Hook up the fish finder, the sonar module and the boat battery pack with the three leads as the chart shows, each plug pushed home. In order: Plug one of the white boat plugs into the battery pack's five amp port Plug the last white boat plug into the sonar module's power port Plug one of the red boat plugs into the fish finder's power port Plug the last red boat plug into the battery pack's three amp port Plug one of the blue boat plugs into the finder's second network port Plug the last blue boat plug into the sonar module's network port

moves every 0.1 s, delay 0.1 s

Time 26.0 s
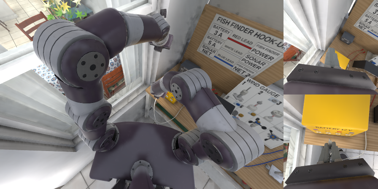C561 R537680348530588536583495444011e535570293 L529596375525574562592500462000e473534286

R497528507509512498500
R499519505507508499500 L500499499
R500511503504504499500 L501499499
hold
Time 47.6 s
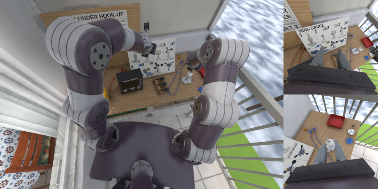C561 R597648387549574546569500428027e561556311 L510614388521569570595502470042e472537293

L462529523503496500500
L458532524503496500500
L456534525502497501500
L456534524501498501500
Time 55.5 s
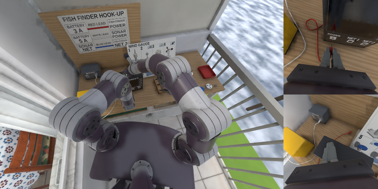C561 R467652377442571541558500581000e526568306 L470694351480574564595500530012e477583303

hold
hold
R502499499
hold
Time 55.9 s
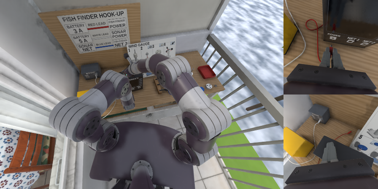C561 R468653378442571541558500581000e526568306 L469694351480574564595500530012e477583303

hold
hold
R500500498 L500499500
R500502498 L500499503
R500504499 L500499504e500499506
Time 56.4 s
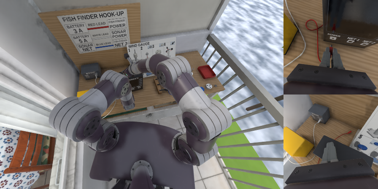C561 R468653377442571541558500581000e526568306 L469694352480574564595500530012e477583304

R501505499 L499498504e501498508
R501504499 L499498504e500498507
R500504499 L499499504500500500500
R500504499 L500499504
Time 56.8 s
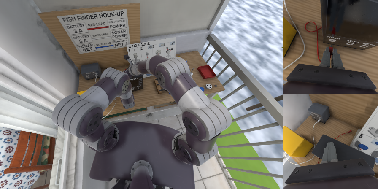C561 R468655377442571541558500581000e526570306 L469694354480574564595500530012e477583306

R500504499 L500498503
R501499499 L500499498
hold
hold
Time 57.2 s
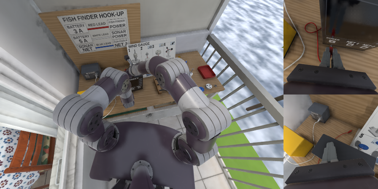C561 R468656378442570541558500581000e526571306 L469694355480574564595500530012e476583307

hold
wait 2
R500502499
R500504499
hold
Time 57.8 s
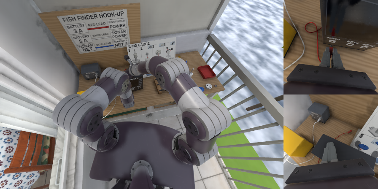C561 R468656378442570542558500581000e526571306 L469694355480574564595500530012e476583307

hold
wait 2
R501505498
L500500499
hold
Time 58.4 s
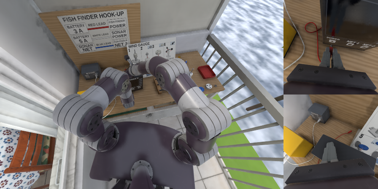C561 R468656378442570542558500581000e526571306 L469694355480574564595500530012e476583307

hold
L500499500
hold
L500499501
L499499503
L499499504
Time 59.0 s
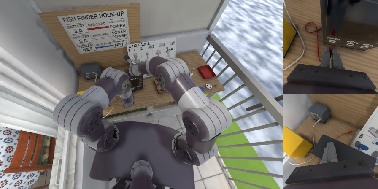C561 R468656378442570542558500581000e526571306 L469694355480574564595500530012e476583307

L499499504
L499498505
L499498505
L499499505500501500500
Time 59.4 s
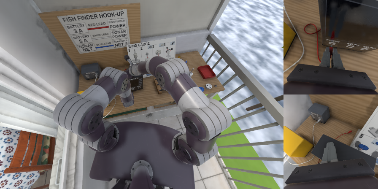C561 R468656378442570542558500581000e526571306 L468694357480574564595500530012e475583308

L499499504
L499499504
L498500506
L498500507
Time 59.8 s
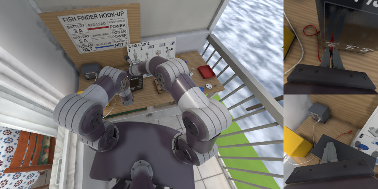C561 R468656378442570542558500581000e526571307 L468694359481574564596500529012e474583309

L498500508
L498500509
L497500510
L498500508
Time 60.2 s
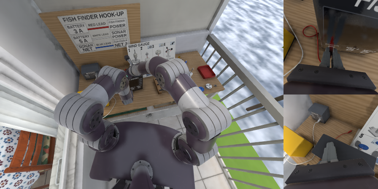C561 R468656378442570542558500581000e526572307 L467694361481575564596500529012e474583310

hold
R499501501500500500500 L500500501500500500500
L500500501501500500500
hold
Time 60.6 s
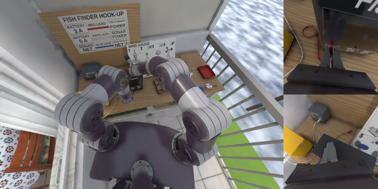C561 R468656378442570542558500581000e526571307 L467694361481575563596500529012e473583310

hold
hold
R501501500
L500500500500500500500
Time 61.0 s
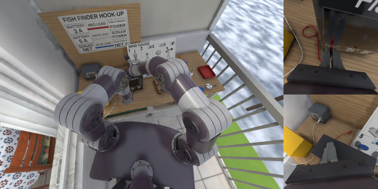C561 R468656378442570542558500581000e526572306 L467694360481575563596500529012e474583310

hold
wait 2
L500499499
hold
hold
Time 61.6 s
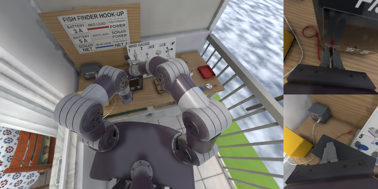C561 R468656378442570542558500581000e526571306 L467694360481575563596500529012e474583309

hold
hold
L500499499500500500516
hold
hold
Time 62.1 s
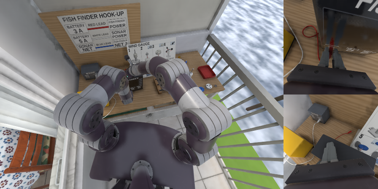C561 R468656378442570542558500581000e526571306 L467694360481575563596500529028e474583309

hold
R500499498 L501498499
R501495498 L502495498501500500500
R501490499 L500490495501499501500
R501486499 L497483489499499501500
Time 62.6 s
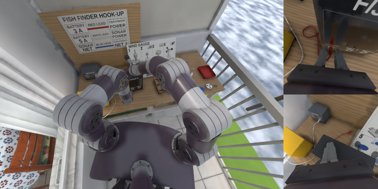C561 R468655377442570542558500581000e526571305 L467693359481575564596500529028e474582308

R500487498 L491477485496499501514
R500490498 L481471483494497501500
R500494499 L470468485493497502500
L462465490493497503500
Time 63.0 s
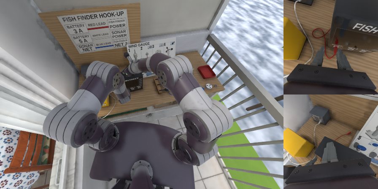C561 R468650378442570542558500581000e527567305 L461682353478578558595503531042e471572303

L459466501495497503500
Re500501500 L459470513e477475499
L461475526500500502500
L465482537501502502500
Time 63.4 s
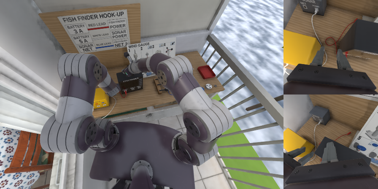C561 R468651378442570542558500581000e527568305 L445670356475581553594507533042e460559299

L470490545501504501500
L474496549501505500500
Re500499500 L477501552500507499500e484522521
Re500498501 L479504553499509498500e483528522
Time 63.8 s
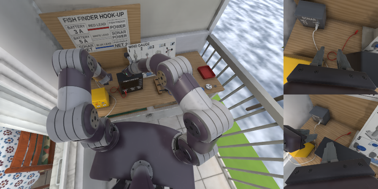C561 R468651378442570542558500581000e527568305 L432667376479581555596507527042e453561305

L480506551497510498500e481525531
Re499500501 L481507549495511498500e478519541
L485509546495512497500
L487509540496511497500
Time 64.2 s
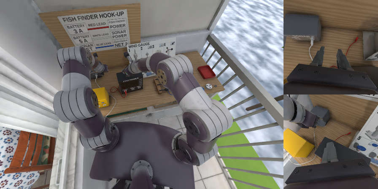C561 R468650378442570542558500581000e527567305 L423671397491585552599504512042e444570319

L489506530497509498500
L493502519498506499500
L496500510
L499500504501501500500
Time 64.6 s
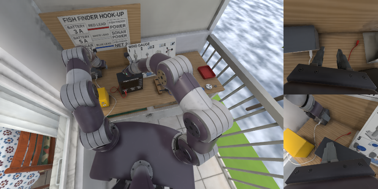C561 R468651377442570542558500581000e527567304 L419674409499588548600501500042e438578329

L500499501
hold
hold
hold
hold
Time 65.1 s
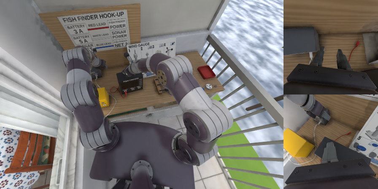C561 R468651377442570542558500581000e527567305 L419674410499587549600501500042e437580330

L502499498
hold
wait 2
B501497500
B505487500
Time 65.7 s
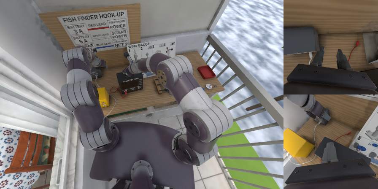C561 R468651377442570542558500581000e527567305 L419674409499587549600501500042e437580330

L502498499 B511473500
B516461499
B519452499
B520447499
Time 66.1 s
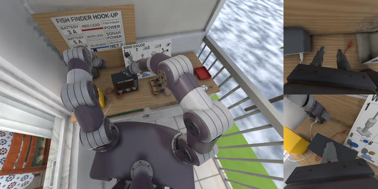C561 R469650378442570542558500581000e525567304 L420674410499587549600501499042e436579329

B520448499
L499499498500500500500 B517456499
L498499498 B513467500
B508480500
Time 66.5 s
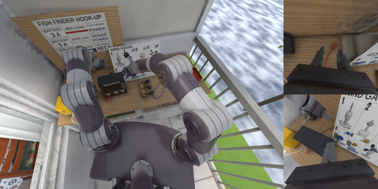C561 R467651377442570542558500581000e523567304 L418674409499588548600502500042e434580329

hold
hold
hold
hold
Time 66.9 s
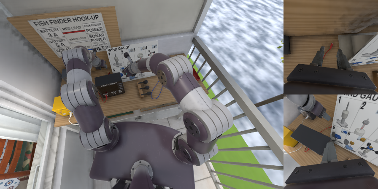C561 R468650377442570542558500581000e527567305 L419674409499587548600501500042e438579330

hold
hold
hold
hold
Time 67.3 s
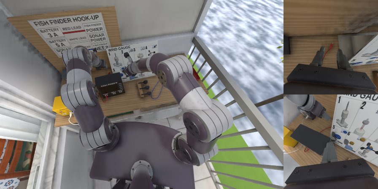C561 R468651377442570542558500581000e527567305 L419674409499588548600501499042e437579330

hold
hold
L499503499500501500500
L497509499501502500500
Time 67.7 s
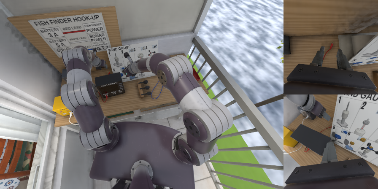C561 R468651377442570542558500581000e527567305 L419674409499587548600501499042e437579330

L496517502501505499500
L496524505501507499500
L499530508501508500500
L504532511501509500500
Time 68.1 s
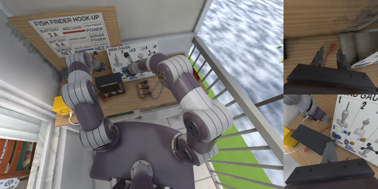C561 R468651377442570542558500581000e527567305 L417683411504587549600500491042e435587331

L508528511501508500500
L510522510501507500500
L509513507501505500500
L507506504
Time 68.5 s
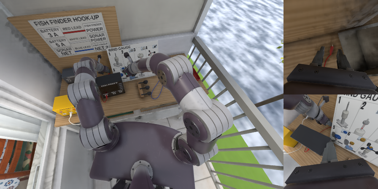C561 R468651377442570542558500581000e527567304 L420695416510587548598500480042e433601335

L504502502501501500500
L502500500
hold
L501498499
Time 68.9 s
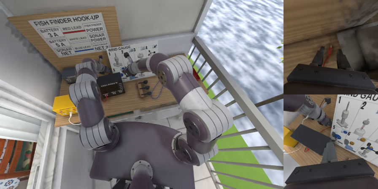C561 R468651377442570542558500581000e527567305 L421696417511587549598500478042e434604336

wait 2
L501503498501500500484
L501508498
L501513498
L501515499
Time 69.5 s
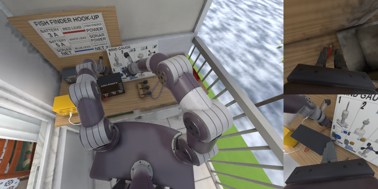C561 R468651377442570542558500581000e527567305 L421698417511586549598500478026e434605336

L501512499
L501507499
hold
hold
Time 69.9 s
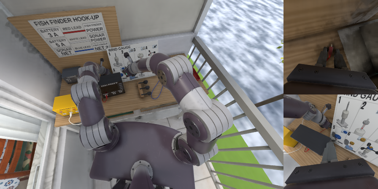C561 R468651377442570542558500581000e527567304 L422703417511586549598500478026e434610336

hold
L500499499500499500474
hold
L501499499
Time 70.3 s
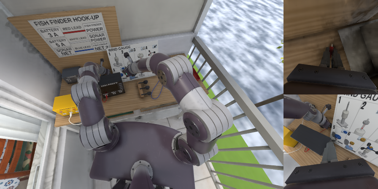C561 R468651377442570542558500581000e527567305 L421704417511586549598500479012e434610337

hold
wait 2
L501495499
L500489498
L495478495
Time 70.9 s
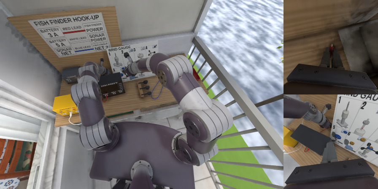C561 R468651377442570542558500581000e527567304 L422703416510586549598500479012e434610336

L490468490499500499500
L483459482
L477452475499499498500
L473450466
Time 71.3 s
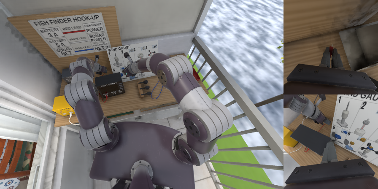C561 R468651377442570542558500581000e527567304 L416688411511586549598499480012e432598333

L474454459498499498500
L476459452498498499500
L480466446499497499500
L484474440499497499500
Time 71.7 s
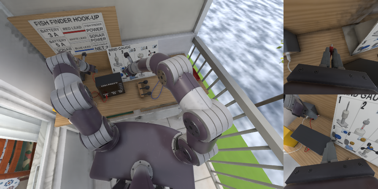C561 R468651377442570542558500581000e527567305 L405670393511586549599497483012e427579321

L488481436498497500500
L494486433498496500500e508475457
Re500500500 L499490431497495500500e512479456
L504494430497495501500e514480458
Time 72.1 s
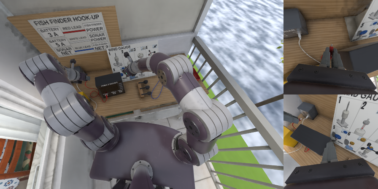C561 R468650378442570542558500581000e527567305 L401662366508586550599497489012e429564302

L506496431497495501500e514478463
Re499501501 L505499433497494501500e509478469
L500501437497494500500
L489503441498494500500
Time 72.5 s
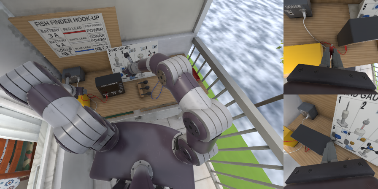C561 R468651378442570542558500581000e527568305 L403662338503588548600498498012e435557286

L479506446499494501500
L469508451499494501500
L463510454499493501500
L460515459500493501500
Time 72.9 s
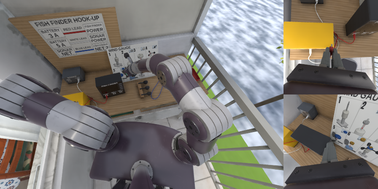C561 R468651378442570542558500581000e527568305 L393665316498588548600498507012e433557276

L459520463500493502500
L459526471500493502500
L460533479500494502500
L463538487500494502500
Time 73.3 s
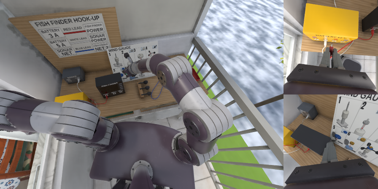C561 R468651378442570542558500581000e527568305 L375675303493587549599499516012e421565271

L468539492500495502500
L475536496500496502500
L482530499501496501500
L489521500
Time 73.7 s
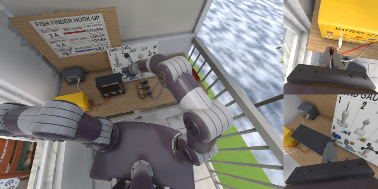C561 R468651378442570542558500581000e528568305 L363691300490587549598499522012e408581270

L494513500
L498506500
L500501500
hold
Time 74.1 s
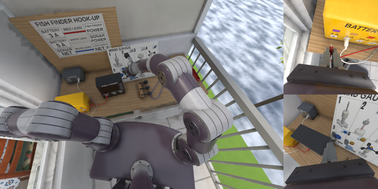C561 R468651378442570542558500581000e528568305 L361696301489586549597500523012e404587270

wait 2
L500499501
L500499503
L500499504
L500499505
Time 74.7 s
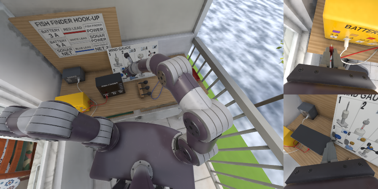C561 R468651378442570542558500581000e527568305 L360696301489587549597500523012e404587270

L500498505
L500498505500499501500
L500498505
L500499505
